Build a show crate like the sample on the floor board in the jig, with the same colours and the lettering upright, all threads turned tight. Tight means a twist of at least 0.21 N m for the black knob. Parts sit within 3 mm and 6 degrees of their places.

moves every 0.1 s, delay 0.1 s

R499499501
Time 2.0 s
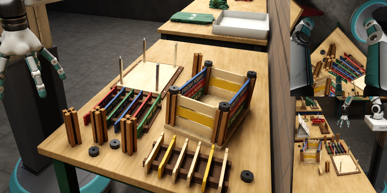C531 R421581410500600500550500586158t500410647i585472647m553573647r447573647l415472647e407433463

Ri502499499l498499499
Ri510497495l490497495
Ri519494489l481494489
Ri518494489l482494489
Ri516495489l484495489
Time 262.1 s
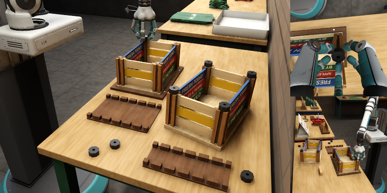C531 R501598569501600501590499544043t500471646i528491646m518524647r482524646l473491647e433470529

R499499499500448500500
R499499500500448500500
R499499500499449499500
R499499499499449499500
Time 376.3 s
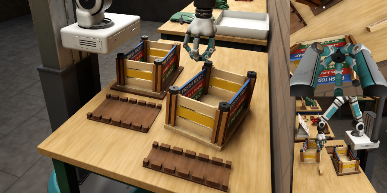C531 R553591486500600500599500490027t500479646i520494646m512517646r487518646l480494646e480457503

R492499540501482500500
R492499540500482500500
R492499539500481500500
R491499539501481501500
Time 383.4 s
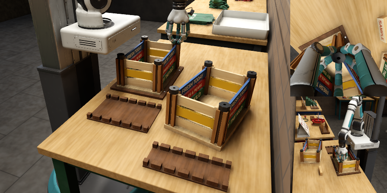C531 R541598553500600499452499412027t500479646i519494646m512517645r487518646l480494646e481459523

R500500499500541499500r508487493
R500500499500520500500
hold
hold
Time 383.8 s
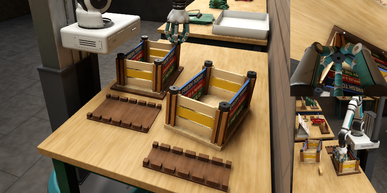C531 R541598553500600499423499437027t500479646i519494646m512517645r487518646l480494646e481459523

Rt500506497i491504495m495491495r506491495l510503495
Rt500502499i497502499m498497499r502497499l503501499
Rt500499500i501500500m500501500r500501500l499500500
hold
Rt500499500i501500500m501500500r499500500
Rt500499500i501500500m501500500r499500500l499500500
Rt500497500i503499500m502502500r498502500l497499500
Rt500496500i504499500m503504500r497504500l496498500
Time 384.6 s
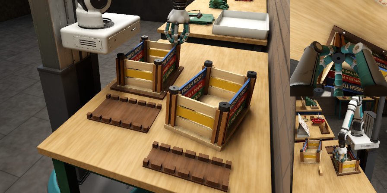C531 R541598553500600499423499437032t500477646i522493646m513519646r485520646l477493646e481459523

hold
Rt500497500i504499500r499502500l497499500
R499499500500497500500i503499500l498499500
R499499500500479500500m501501500
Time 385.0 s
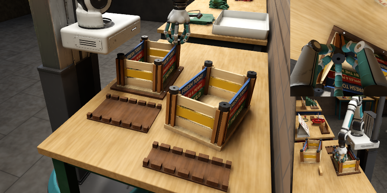C531 R541598553500600499424499435040t500472646i526492646m516523646r483523646l474492646e482459523

R498499499500459500500t500499500
R498499499500450500500
R499499499500448500500t500499501m501500501
R499499499500448500500
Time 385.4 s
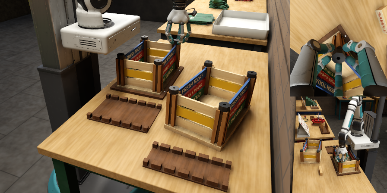C531 R541598553500600499493499400041t500471646i527492646m517523646r483523646l473491646e481459523

R499499499500448501500
R499499500500448501500
R499499500500449500500
R498499499500449500500
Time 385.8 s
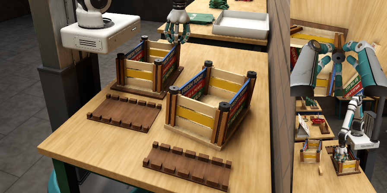C531 R541598554500600499557499418042t500471647i527492646m517523647r483523646l473491646e481459523

R498499499500448501500
R499499499500448501500
R500499499500448500500
R500499499500448500500
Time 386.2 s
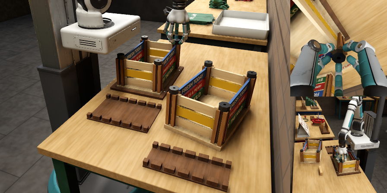C531 R541598553500600499599500483042t500471647i527492646m517523647r483523646l473491646e481459523

R499499499500448500500
R499499499500449501500
R499499500500449501500
R499499500500448500500
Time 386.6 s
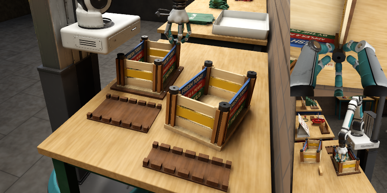C531 R541598553500600499582500557042t500471647i527492646m517523647r483523646l473491646e481459523

R499499499500448500500
R499499499500448500500
R499499499500448500500
R499499499500448500500
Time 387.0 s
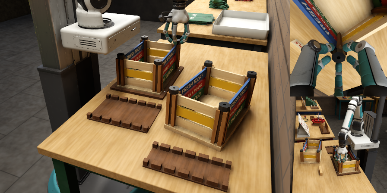C531 R541598553500600500517500599042t500471647i527492646m517523647r483523646l473491646e481459523

R499499500500449500500
R499499500500449500500
R499499499499448500500
R499499499499448500500
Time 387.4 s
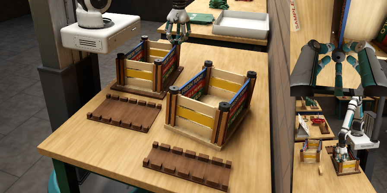C531 R541598553500600499443501582042t500471647i527492646m517523647r483523646l473491646e481458523

R499499499500448500500t500502500i499500501m498498500l501500501
R499499499500448501500t500506500i496501501m497495500r502497501l504501501
R499499499500449501500i496501500r502497500l504501500
R499499500500449500500t500506500i494502500m496495500r503496501l505502500
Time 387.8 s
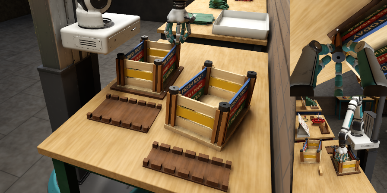C531 R541598553500600499402500518035t500476647i525492647m515520647r484522647l475492647e481459523

R499499499500452500500t500506500i494502500m496495500r503495500l506502500
R499499499500470500500t500501500m496495500r503496500l505502500
R500499499500489500500t500500499m500499499r504495499
Ri499500499r504495500l501501499
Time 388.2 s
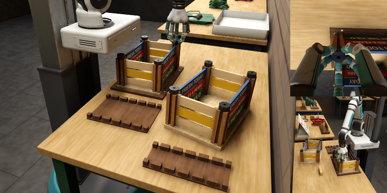C531 R541598553500600499404500471029t500477648i521494648m512519648r487518647l478493648e481458523

Rt500509497i491502496m494490495r504494497l509503496
R499500500500504500500t500517492i479506487m486480487r512484488l521507487
R499500499500522500500t500524487i468510479m480472479r518475479l531511479
R499499499501541499500t500525485i467510476m479471476r518474477l532511477
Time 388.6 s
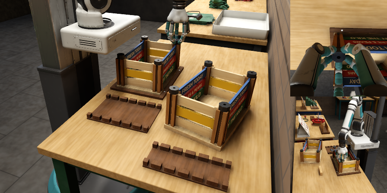C531 R541598553500600499400500494025t500479647i520495647m512517647r489516646l480493646e481459523

R499499499501550499500i468510477r518474478
R499499499500552500500
R499499499500552500500l531512478
R499499499500552499500
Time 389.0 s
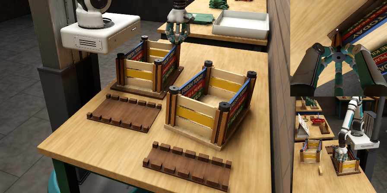C531 R541598553500600499418500558025t500480647i519495647m512517647r489516646l481493646e481459523

R499499499500552499500
R499499499500552500500
R499499499500552500500
R499499499500552499500
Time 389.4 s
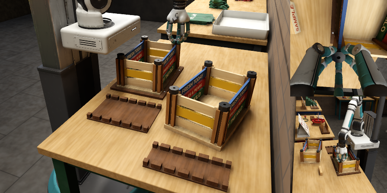C531 R541598553500600499493501600025t500480647i519495647m512517647r489516646l481493646e481459523

R499499499500551499500
R499499499500551499500
R499499499500552499500
R499499499500552499500i468509478m479471476r518475479l530513478
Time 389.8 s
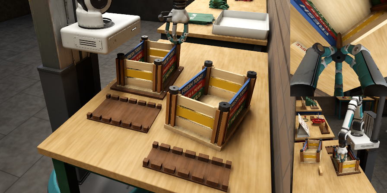C531 R541598553500600499558501582025t500480647i519495646m512517647r489516646l481493646e481459523

R499499499500552500500
R499499499500552500500
R499499500500552499500
R499499500500552499500
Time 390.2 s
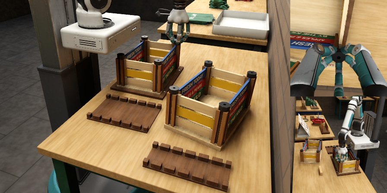C531 R541598553500600499600500507025t500480647i519495646m512517647r489517646l480493646e481459523

R499499499500552499500
R499499499500552499500
R499499499500551500500
R499499499500551500500
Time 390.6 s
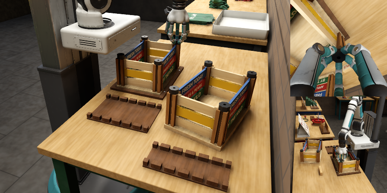C531 R541598553500600499582500443025t500480647i519495647m512517647r489517646l480493646e481459523

R499499499500552500500
R499499499500552499500
R499499499500552499500t500524485m478471475r517475479
R499499499500552500500
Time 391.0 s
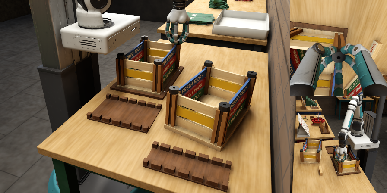C531 R541598553501600499517499402025t500480646i519495647m512517647r489517646l480493646e481459523

R499499499500552500500
R499499499500552500500t500519489i475507485m483477483r514480486l523511485
R499499499500552500500t500507497i491502496m494492495r505493496l509504496
R499499499500548500500t500499500i501500500m501500500r501500500l500500501
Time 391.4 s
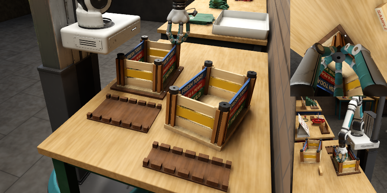C531 R541598553500600499442500418026t500480647i520495647m512518647r488517647l480493647e481459523

R499499499500530500500r500501500l499500500
Rt500499499m500500499
Rt500500499i500500499m500500499r499500499l500500499
Rt500498499i502500499m501502499r498502499l498499499
